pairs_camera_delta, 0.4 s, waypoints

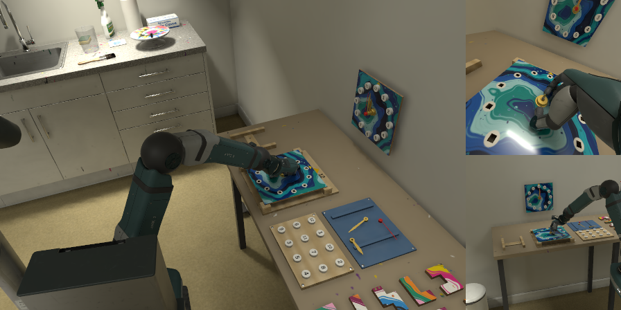R 183 75 1277, -1 49 87, 97 -21 13, 19, tips 17 23 106, 17 71 108, 7 43 74. Base. Camera 872, -9 -79 -61

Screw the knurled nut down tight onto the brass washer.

position x=+1 y=+2 z=+0 rotation rx=-5.9 ry=-3.0 rz=-5.8 grip=+2 thumb thumb_x=-2 thumb_y=-2 thumb_z=+1 index index_x=+0 index_y=-1 index_z=+0 middle middle_x=+0 middle_y=+1 middle_z=-1 | base forward=+0 left=+0 turn_left=+0.0
